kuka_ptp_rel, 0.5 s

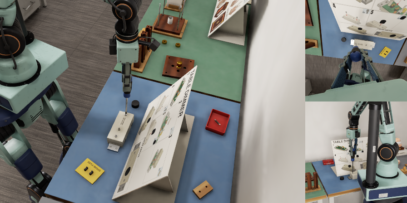R joints -54 9 -35 123 7 49 -20, 371 134 1072, -1 0 -100, 57 -82 0, 31. Torso joints 431. Base. Camera 710 -442 1750, -25 61 -76, 89 46 7

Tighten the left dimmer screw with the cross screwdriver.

PTP_REL {A1 7.74, A2 -0.92, A3 8.81, A4 0.14, A5 -2.58, A6 -0.47, A7 -57.21}
GRIP(0.0)
